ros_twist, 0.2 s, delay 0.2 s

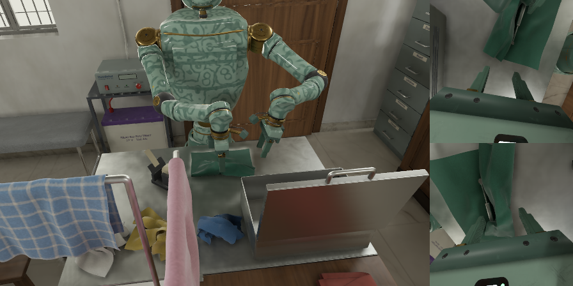R 523 48 52, 1 0 -100, 100 6 1, 73. L 507 202 89, 2 -27 -96, -100 -7 0, 50. Base. Camera 1381 25 769, -81 0 -59, 3 100 -3

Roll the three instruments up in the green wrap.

right_twist: {linear: {x: -0.004, y: 0.005, z: -0.058}, angular: {x: 0.00, y: 0.00, z: -0.02}}
right_gripper: {position: 0.074}
left_twist: {linear: {x: 0.000, y: 0.000, z: 0.000}, angular: {x: 0.00, y: 0.00, z: 0.00}}
left_gripper: {position: 0.050}
cmd_vel: {linear: {x: 0.000, y: 0.000}, angular: {z: 0.00}}
